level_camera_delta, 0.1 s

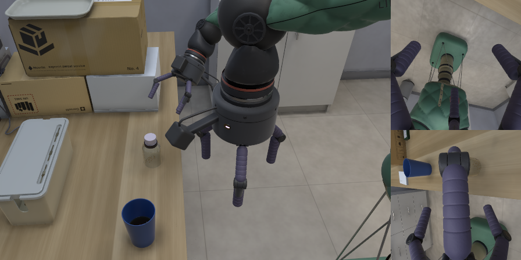R -76 582 781, -46 64 -61, -49 38 78, 102. L 63 389 359, 1 100 0, -81 1 59, 102. Camera 733, 0 65 76, 100 0 0

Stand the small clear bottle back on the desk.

done
